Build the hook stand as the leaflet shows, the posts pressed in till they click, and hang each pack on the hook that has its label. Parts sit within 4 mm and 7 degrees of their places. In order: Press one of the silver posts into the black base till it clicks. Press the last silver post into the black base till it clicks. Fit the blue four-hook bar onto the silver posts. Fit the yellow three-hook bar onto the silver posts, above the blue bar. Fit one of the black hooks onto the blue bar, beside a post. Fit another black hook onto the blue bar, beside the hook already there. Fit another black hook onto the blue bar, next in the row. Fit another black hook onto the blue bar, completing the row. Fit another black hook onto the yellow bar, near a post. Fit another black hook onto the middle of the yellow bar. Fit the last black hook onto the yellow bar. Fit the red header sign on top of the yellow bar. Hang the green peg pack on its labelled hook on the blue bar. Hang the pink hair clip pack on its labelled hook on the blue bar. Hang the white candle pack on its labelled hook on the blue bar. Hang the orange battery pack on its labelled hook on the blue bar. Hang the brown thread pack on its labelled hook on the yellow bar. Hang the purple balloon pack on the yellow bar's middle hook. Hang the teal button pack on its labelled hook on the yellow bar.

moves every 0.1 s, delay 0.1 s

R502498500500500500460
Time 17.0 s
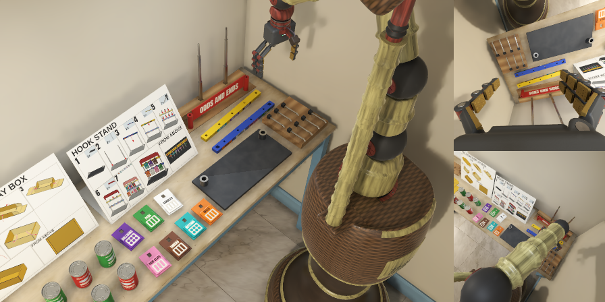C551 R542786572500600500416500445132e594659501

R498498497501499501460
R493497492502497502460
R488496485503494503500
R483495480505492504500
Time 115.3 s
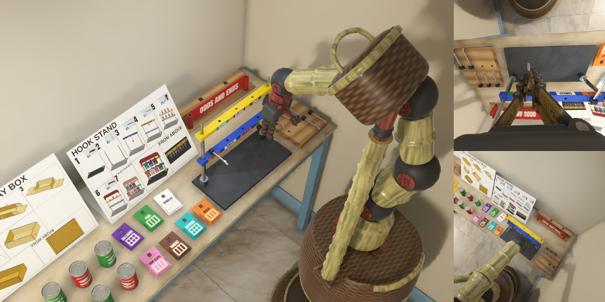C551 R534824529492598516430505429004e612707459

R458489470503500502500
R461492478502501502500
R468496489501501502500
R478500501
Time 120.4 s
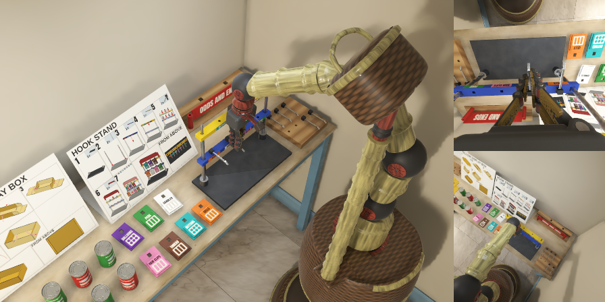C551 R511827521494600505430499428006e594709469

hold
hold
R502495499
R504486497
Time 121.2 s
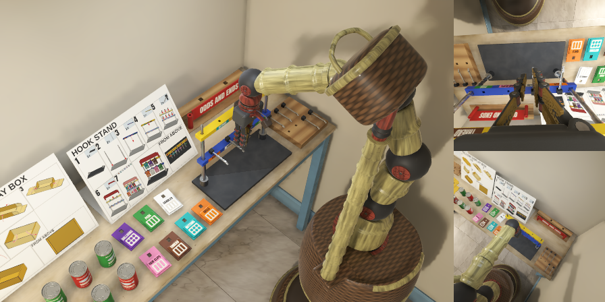C551 R518821520494600505431499428014e600707466

R541512529
R540517533
R540518533501499500500
R541519532
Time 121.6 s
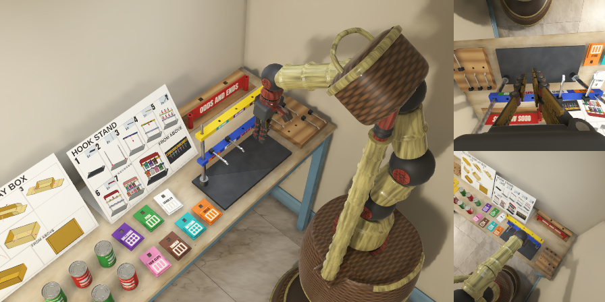C551 R536827534493600505431499428014e606708465

R542518532
R541518533502500500500
R541517533
R541517533
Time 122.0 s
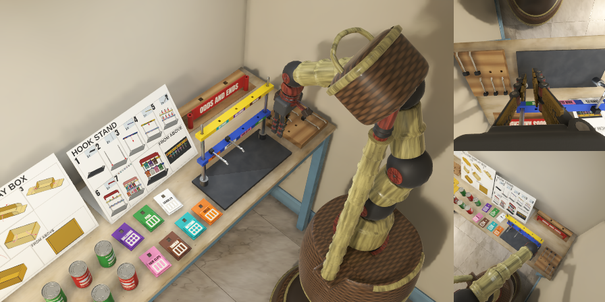C551 R553835547492599506431499427014e606709469

R541517533
R541517533
R541517533
R541517533501499499500
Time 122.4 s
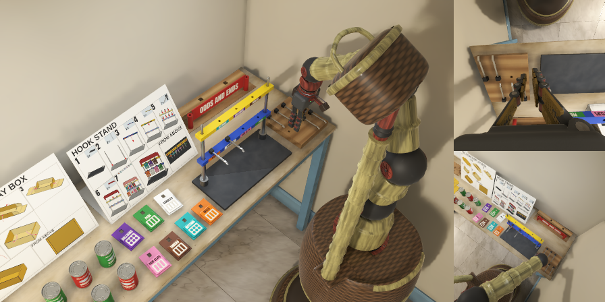C551 R570843561492599506432499427014e606711479

R539516532
R534513528
R527510522
R520507515
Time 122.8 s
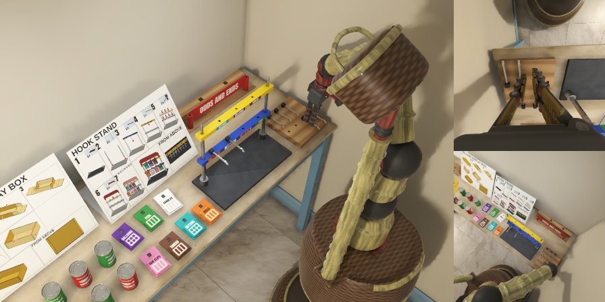C551 R584849573492599506432499426014e607714489

R512504509
R505501503
hold
R500498499501500500500
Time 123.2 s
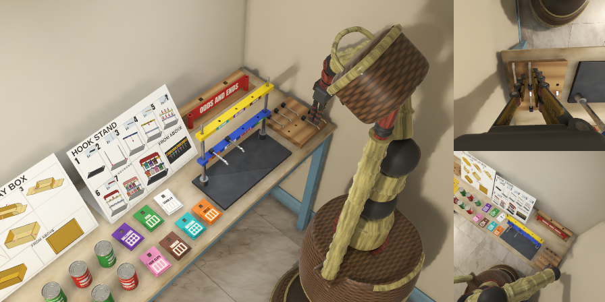C551 R587851576492599507432500427014e607715491

hold
hold
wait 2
R499499499
hold
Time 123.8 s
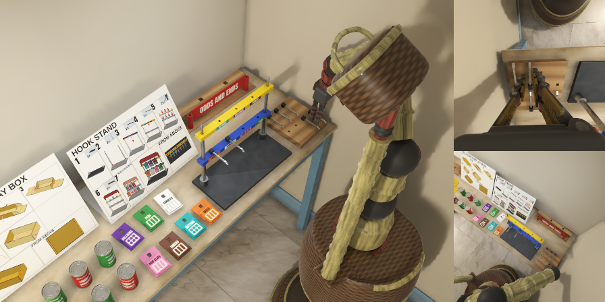C551 R587851576492599507432500426014e607715491

hold
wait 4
R499505500
R498511501
R497515502
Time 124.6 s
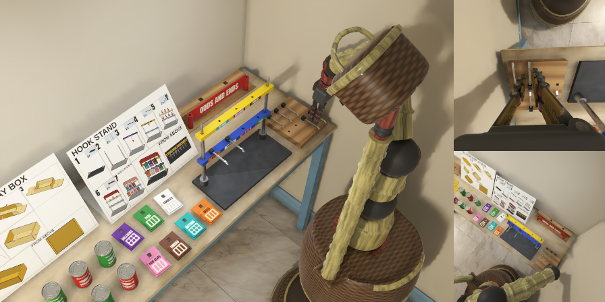C551 R587851576492599507432500426014e607715492

R497515503
R497512502
R498508501
R499504500
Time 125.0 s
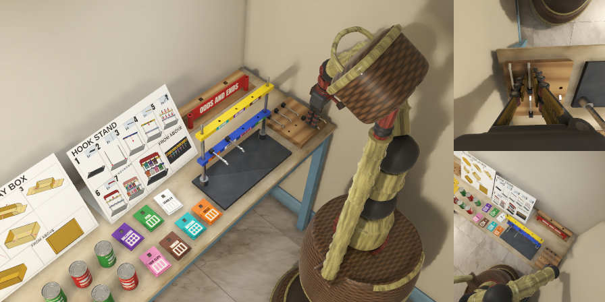C551 R585859577492599507432500427014e606718497

hold
hold
R500499499500500500486
hold
hold
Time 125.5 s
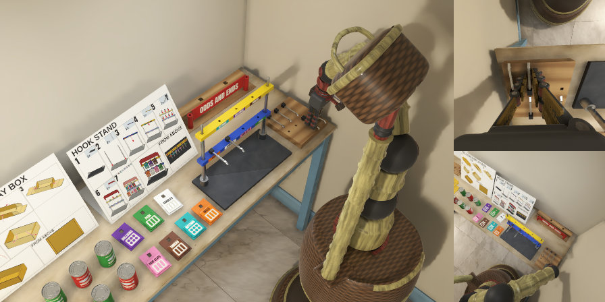C551 R585859577492599507432500427013e606718498

hold
R501498499
hold
hold
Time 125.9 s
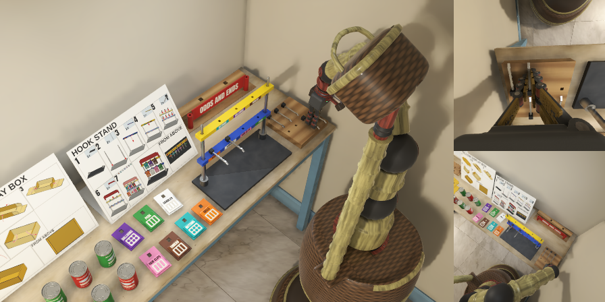C551 R585860577492599507432500427005e606718498

hold
R501497499
R501490499
R501482499
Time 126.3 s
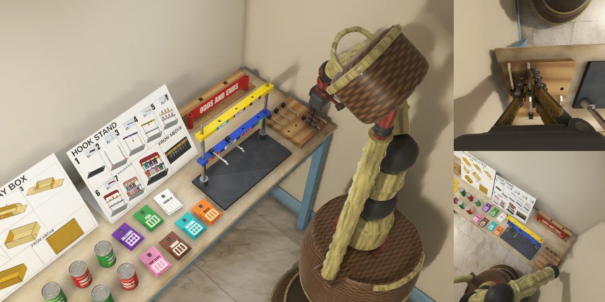C551 R585858577492599507432500427004e606718497

R501478499
R500477498
R495476492501500500500
R488476484502501501500
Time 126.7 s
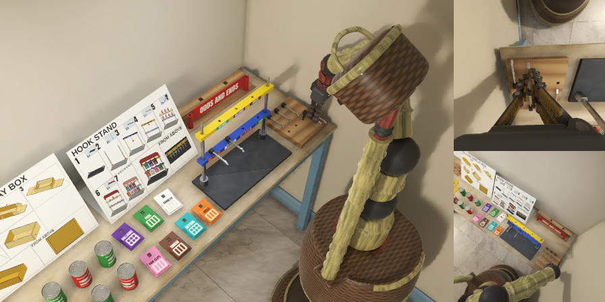C551 R585849576492599508432500426004e607714490

R480477473503501501500
R474477465503501501500
R470477462
R469478462501500501500
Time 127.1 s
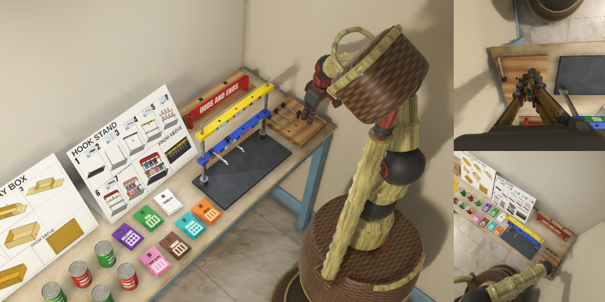C551 R576841565492599513431503428004e607711478

R466479464
R463480467
R461480469500500502500
R459481471501501502500
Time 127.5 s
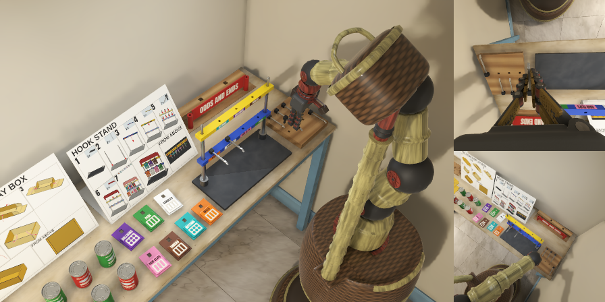C551 R559832549492599514431505428004e611708462

R459481471502501502500
R458481471502500502500
R459481471502500502500
R459482473502501502500
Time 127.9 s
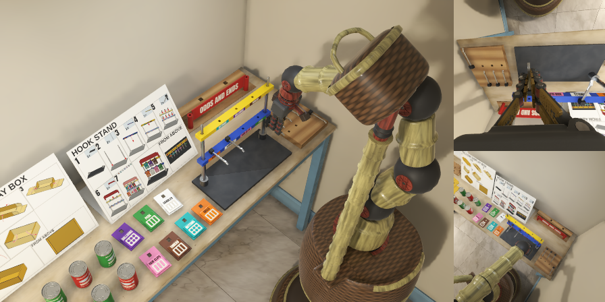C551 R541824536491598519430507429004e613707458

R462486481501501502500
R467491491501500502500
R475496501
R485500506
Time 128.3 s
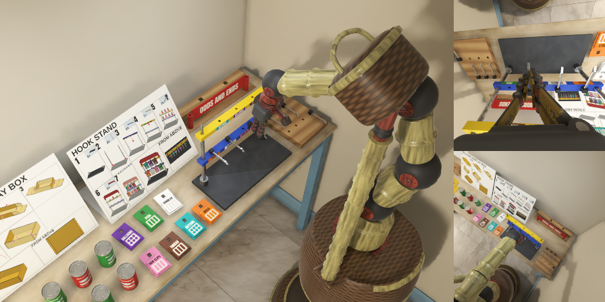C551 R527820532490597521429508430004e610707460

R493500505
R499499502
hold
hold
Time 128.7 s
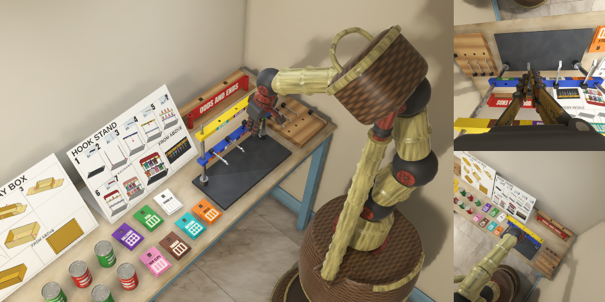C551 R525821533489597521429507429004e608707462

hold
R501499500
hold
hold
hold
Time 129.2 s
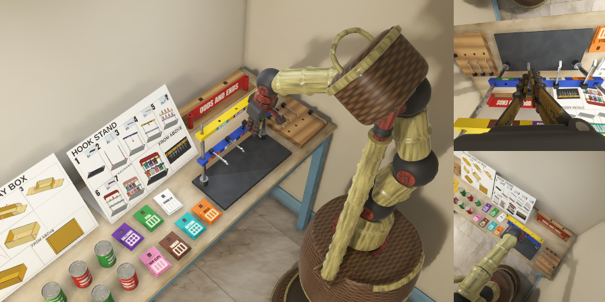C551 R525821533489597521429507429004e608707462

hold
R502498500
hold
R502498500
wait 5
R501499500501500500500
R500501501503500499500
R499503502504500498500
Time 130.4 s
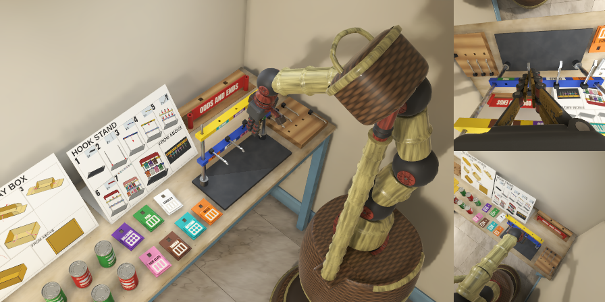C551 R525821533489597521429507430004e608707462

R499503502503501498500
R500504501
R501504500501500500500
R501502499
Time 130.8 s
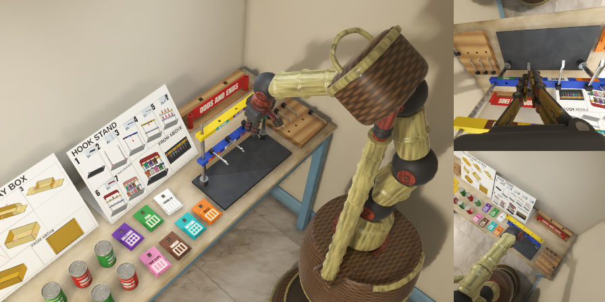C551 R524823534492596525429512431004e606708463

R501500498
R500501498
R500501498499500500500
R500500497498499501500
